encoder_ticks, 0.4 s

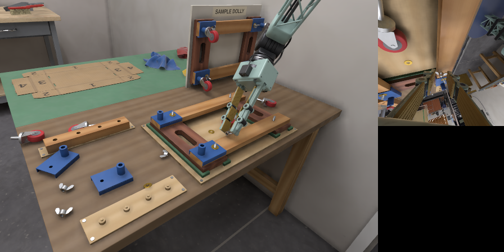R joints 24 62 83 35 76 -125, 768 -121 884, -25 71 -65, -92 2 38, 37. Torso joints 180. Base. Camera 358 417 1297, 64 -55 -54, -62 -78 7
2318,2758,2996,2442,2908,630,37,180,0,0,2048

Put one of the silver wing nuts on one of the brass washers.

2214,2690,2982,2282,2805,856,27,180,0,0,2048
